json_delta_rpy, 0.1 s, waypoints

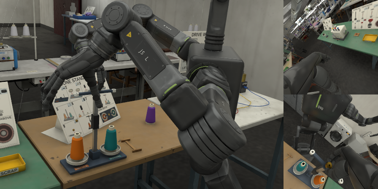R 422 -46 339, -1 -1 -100, -77 63 0, 16, tips 16 31 124, 24 62 126, 7 61 125, -10 43 56, -22 42 51. L 333 433 452, 0 -1 -100, -96 -29 1, 96, tips 15 12 123, 21 -106 124, 4 -106 125, -13 -107 122, -28 -104 102. Base. Camera 93 1070 711, 12 -94 -32, -99 -15 7

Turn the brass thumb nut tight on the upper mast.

{"right": {"position": {"x": -1.1, "y": -0.4, "z": 0.0}, "rotation": {"roll": 0.6, "pitch": -0.3, "yaw": -41.3}, "grip": 0.02, "thumb": {"thumb_x": 2.4, "thumb_y": 17.5, "thumb_z": -5.3}, "index": {"index_x": -0.8, "index_y": -10.2, "index_z": -3.5}, "middle": {"middle_x": -0.6, "middle_y": -8.2, "middle_z": -3.8}, "ring": {"ring_x": -0.1, "ring_y": 0.2, "ring_z": -0.2}, "little": {"little_x": 1.1, "little_y": -1.6, "little_z": 1.9}}, "left": {"rotation": {"roll": 0.1, "pitch": 0.0, "yaw": 0.0}}, "base": {"forward": 0.4, "left": 0.1, "turn_left": 0.0}}
